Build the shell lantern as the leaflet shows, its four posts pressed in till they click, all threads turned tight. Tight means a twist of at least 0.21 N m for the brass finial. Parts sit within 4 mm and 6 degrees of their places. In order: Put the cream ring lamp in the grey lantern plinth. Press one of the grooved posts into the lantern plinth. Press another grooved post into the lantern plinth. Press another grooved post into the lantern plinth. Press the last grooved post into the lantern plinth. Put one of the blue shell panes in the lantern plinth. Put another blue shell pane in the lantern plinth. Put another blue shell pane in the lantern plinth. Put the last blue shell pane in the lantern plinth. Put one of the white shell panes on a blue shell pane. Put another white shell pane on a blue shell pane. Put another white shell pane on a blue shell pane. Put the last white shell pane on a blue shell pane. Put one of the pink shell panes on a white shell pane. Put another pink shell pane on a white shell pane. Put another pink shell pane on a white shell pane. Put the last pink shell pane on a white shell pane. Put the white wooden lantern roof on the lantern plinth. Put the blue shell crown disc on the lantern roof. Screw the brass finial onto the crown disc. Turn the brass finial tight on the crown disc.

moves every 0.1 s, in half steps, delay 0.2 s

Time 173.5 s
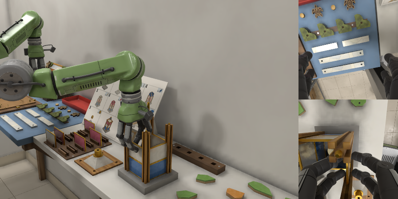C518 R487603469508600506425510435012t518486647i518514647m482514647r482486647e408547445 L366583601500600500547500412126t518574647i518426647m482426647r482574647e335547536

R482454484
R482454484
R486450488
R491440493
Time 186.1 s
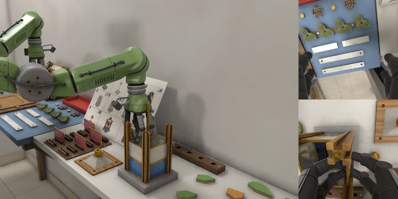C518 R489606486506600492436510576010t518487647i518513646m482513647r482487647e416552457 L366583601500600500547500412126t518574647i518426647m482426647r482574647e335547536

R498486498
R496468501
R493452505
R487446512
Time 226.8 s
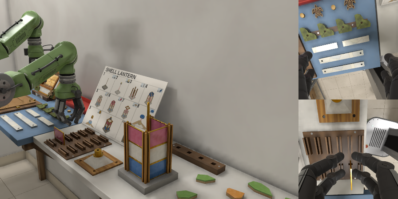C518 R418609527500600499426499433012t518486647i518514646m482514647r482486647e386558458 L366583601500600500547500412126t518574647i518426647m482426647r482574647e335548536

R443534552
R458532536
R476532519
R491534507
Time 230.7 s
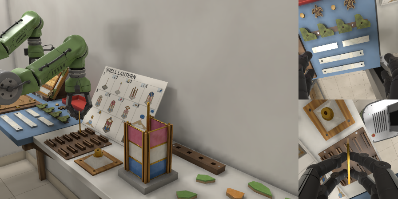C518 R435598520499600501401500485000t518493646i518509646m482509646r482493647e392555459 L366583602500600500547500412126t518574647i518426647m482426647r482574647e335548536

R565456457500538500500
R565458455500538498500
R565458455498536498500
R565456455498536500500
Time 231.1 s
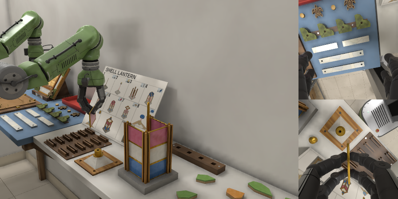C518 R449589511500600501401500512000t518493646i518509646m482509646r482493647e397550458 L366583601500600500547500412126t518574647i518426647m482426647r482574647e335548536

R565456457500538500500
R567456457500538500500
R566458455500536498500
R565456455500536498500
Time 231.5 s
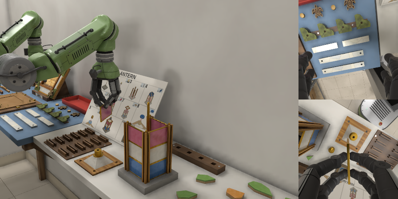C518 R463580502499600501408499539000t518493646i518509646m482509646r482493647e405544458 L366583601500600500547500412126t518574647i518426647m482426647r482574647e335548536

R565462455500538500500
R566468455500538500500
R565480455500534498500
R559488458500530498500
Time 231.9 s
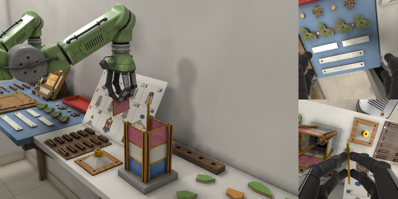C518 R479572492499600501424499564000t518493646i518509646m482509646r482493647e415537458 L366583601500600500547500412126t518574647i518426647m482426647r482574647e335548536

R548498465500524500500
R531504478500518500500
R516510488500510498500
R505514493
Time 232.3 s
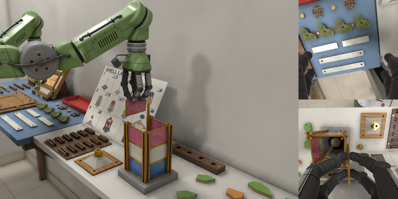C518 R489572486499600501435499576000t518493646i518509646m482509646r482493647e422536457 L366583601500600500547500412126t518574647i518426647m482426647r482574647e335548536

R499512496
R496506499
Re490456497
hold
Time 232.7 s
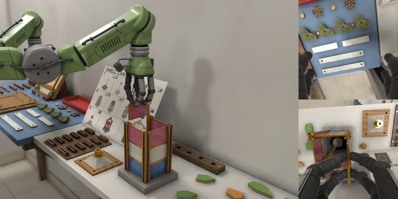C518 R489575486500600501435499576000t518493646i518509646m482509646r482493647e423539457 L366583601500600500547500412126t518574647i518426647m482426647r482574647e335548536

hold
R500502498498502500500
R501506496498504500500
R499508496
R498510498e502502498
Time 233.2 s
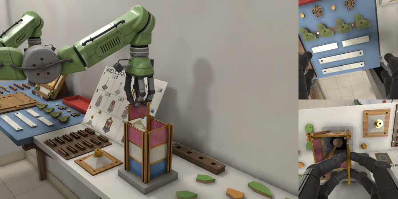C518 R490575485500600500436500577000t518493646i518509646m482509646r482493647e423539457 L366583601500600500547500412126t518574647i518426647m482426647r482574647e335548536

R498510498e500500498
R498510498e500502498
R498508498e502504500
Re502500500
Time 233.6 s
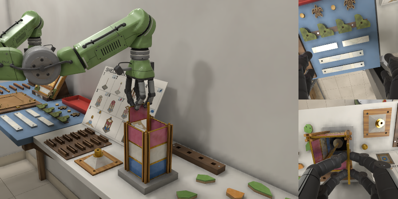C518 R490578485500600500437500577000t518493646i518508646m482509646r482493647e422540456 L366583601500600500547500412126t518574647i518426647m482426647r482574647e335547536

hold
hold
hold
hold
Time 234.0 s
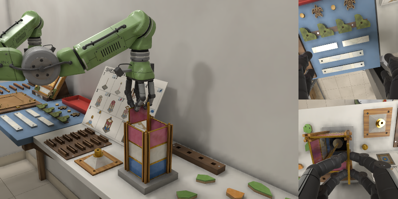C518 R490578485500600500437500577000t518493646i518508646m482509646r482493647e422540456 L366583601500600500547500412126t518574647i518426647m482426647r482574647e335547536

hold
R496498499
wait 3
R498524498e500510498
R498546498e495520497
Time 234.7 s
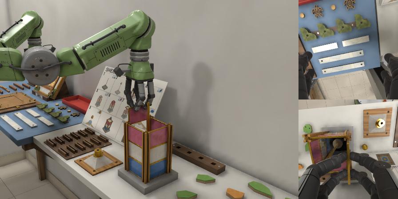C518 R489578485500600500437500577000t518493646i518509646m482509646r482493647e422540456 L366583601500600500547500412126t518574647i518426647m482426647r482574647e335547536

R498552498
R500542498
R498532498
R498522498
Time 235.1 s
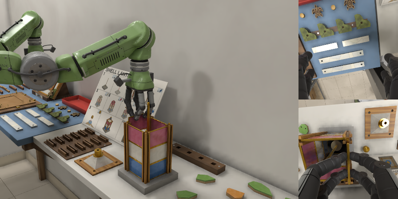C518 R489588485500600500437500577000t518493646i518508646m482509646r482493647e421545456 L366583601500600500547500412126t518574647i518426647m482426647r482574647e335548536

R498510498
hold
hold
hold
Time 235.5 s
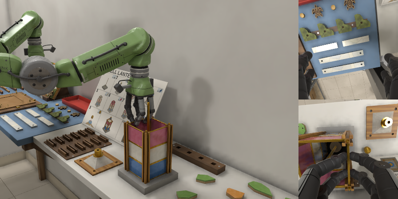C518 R489591485500600500437500577000t518493646i518508646m482508646r482493647e420547456 L366583601500600500547500412126t518574647i518426647m482426647r482574647e335548536

Rt500507496i500489495m500489495r500512494
Rt500503499i500495498m500495498r500505498
Rt500499500i500501500m500501500r500499500
Rt500499500r500499500
Rt500498500i500502500m500502500r500498500
Rt500498500i500502500m500502500r500498500
Rt500496500i500504500m500504500r500495500
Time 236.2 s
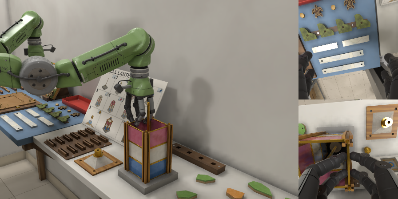C518 R489591485500600500437500577004t518491646i518511646m482511647r482491647e420547456 L366583601500600500547500412126t518574647i518426647m482426647r482574647e335548536

Rt500496500m500503500r500495500
R498498498
hold
R498498498
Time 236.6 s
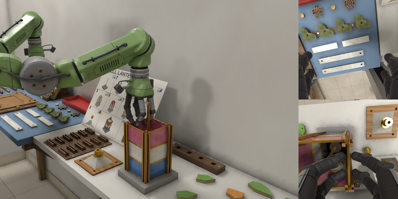C518 R489591485500600500437500577012t518486646i518514646m482514647r482486647e420547456 L366583601500600500547500412126t518574647i518426647m482426647r482574647e335548536

R498482500
R494462503
R487456512
R480466519
R484482514
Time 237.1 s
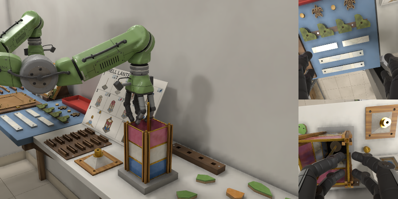C518 R488585487500600500437500577012t518486646i518514646m482514647r482486647e420544456 L366583601500600500547500412126t518574647i518426647m482426647r482574647e335548536

R491492507
hold
hold
hold
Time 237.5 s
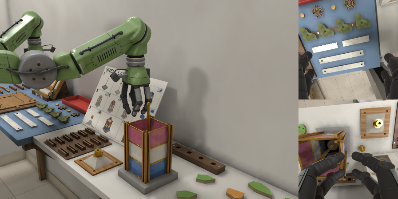C518 R486583489500600500437500577012t518486646i518514646m482514647r482486647e419543457 L366583601500600500547500412126t518574647i518426647m482426647r482574647e335548536

hold
R476500501502504498500t500495500i500504500m500505500r500496500
R452504506503508495500t500490500i500510500m500510500r500490500e460520489
R431516511505512493500t500488500i500512500m500512500r500488500e437532484
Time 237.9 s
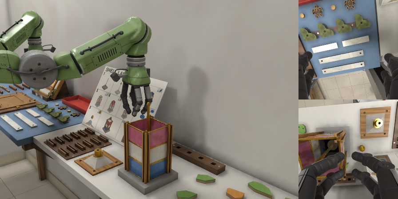C518 R486583489500600500437500578012t518486646i518514646m482514647r482486647e418543457 L366583601500600500547500412126t518574647i518426647m482426647r482574647e335548536

R419528515507516491500e423542480
R417548515507518489500
R419564515507518489500
R423576514507518489500
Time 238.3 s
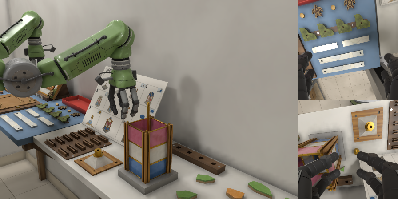C518 R472588492507600504445500583036t518474647i518526646m482526647r482474647e402553452 L366583601500600500547500412126t518574647i518426647m482426647r482574647e335548536

R429580512507520489500
R431580511509520489500
R431574511509518489500
R441562510507514489500
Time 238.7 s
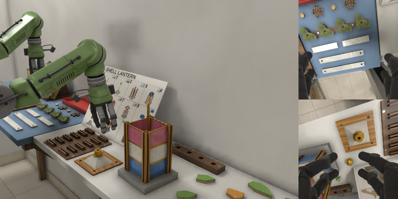C518 R456603495516598507457501590038t518473646i518527646m482527647r482473647e386566445 L366583601500600500547500412126t518574647i518426647m482426647r482574647e335548536

R456548506505512491500
R476526503
R492508501
hold
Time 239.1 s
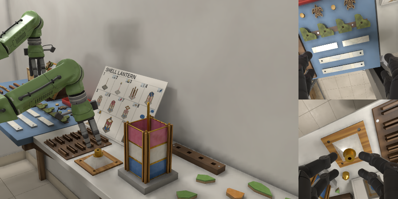C518 R446616497524597509466500594038t518473646i518527646m482527647r482473647e377570438 L366583601500600500547500412126t518574647i518426647m482426647r482574647e335548536

R500500498
hold
hold
R502524498
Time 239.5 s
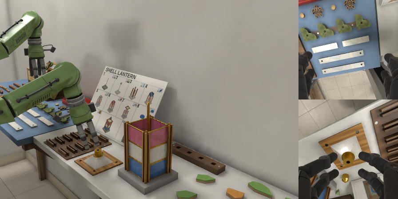C518 R446616498524597509466500594038t518473646i518527646m482527647r482473647e377570438 L366583601500600500547500412126t518574647i518426647m482426647r482574647e335548537

R506550499498500500500
R508556499
R506544501
R502526500
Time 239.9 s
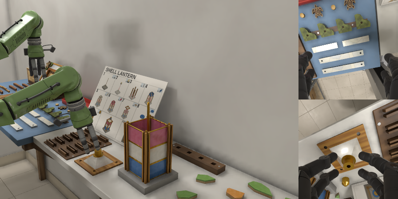C518 R447624498523597508466501594038t518473646i518527646m482527647r482473647e378572439 L366583601500600500547500412126t518574647i518426647m482426647r482574647e335548536

hold
hold
hold
Rt500503500i500498500m500497500r500504500
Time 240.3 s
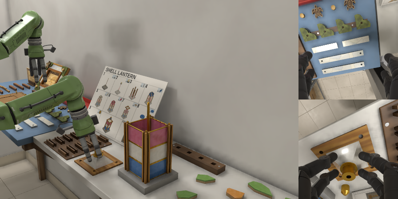C518 R447628498523597508466500594038t518473646i518527646m482527647r482473647e378572439 L366583601500600500547500412126t518574647i518426647m482426647r482574647e335548536

Rt500508500i500492500m500491500r500509500
Rt500511500i500489500m500489500r500511500
Rt500503499i500495499m500494498r500506498
Rt500510496i500486495m500485494r500516494
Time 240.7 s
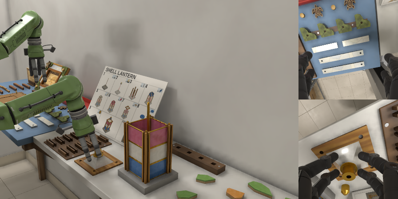C518 R447627498523597508466500594028t518479647i518523646m482522647r482478647e378572439 L366583601500600500547500412126t518574647i518426647m482426647r482574647e335548537

Rt500516493i500477489m500475488r500525488
Rt500519491i500473486m500469484r500531484
Rt500512494i500482491m500470485
Rt500506497i500491496m500474488r500526487
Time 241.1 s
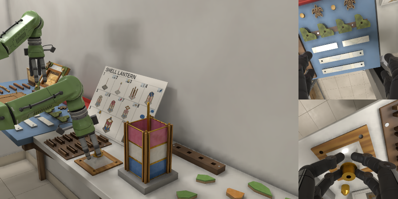C518 R447628498523597508466500594000t518493642i518504640m482517645r482483646e378572439 L366583601500600500547500412126t518574647i518426647m482426647r482574647e335548536

Rt500499500i500501501m500483494r500517493
Rt500492503i500510504m500493498r500507498
Rt500490503i500514505m500497499r500503499
Rt500495502i500507503m500492498r500508498
Rt500508497i500490496m500480492r500521492
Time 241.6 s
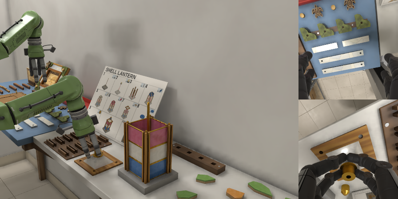C518 R447628498523597508466500594005t518488643i518509642m482518646r482482646e378572439 L366583601500600500547500412126t518574647i518426647m482426647r482574647e335548536

Rt500518492i500476487m500469484r500531484
Ri500479489
Rt500508495i500487493
Rt500502499i500496499m500478491r500522490
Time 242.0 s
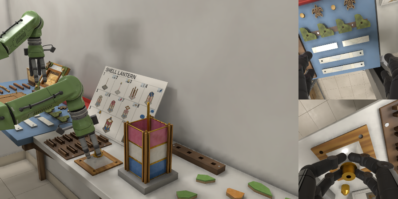C518 R447628498523597508466500594000t518493641i518504640m482517646r482483646e378572439 L366583601500600500547500412126t518574647i518426647m482426647r482574647e335548536

Rt500495502i500506503m500488496r500512496
Rt500489504i500515505m500497499r500503499
Rm500497499r500503499
Rt500502499i500498499m500485494r500514494
Rt500514494i500480491m500474488r500526488
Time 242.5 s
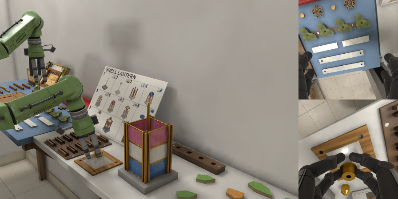C518 R447627498523597508466500594017t518483645i518516644m482519646r482482646e378572439 L366583601500600500547500412126t518574647i518426647m482426647r482574647e335548536

Rt500518492i500475488m500469485r500531484
Ri500483491m500470485
Rt500506497i500492496m500474487r500526487
Rt500499500i500501501m500483493r500517493
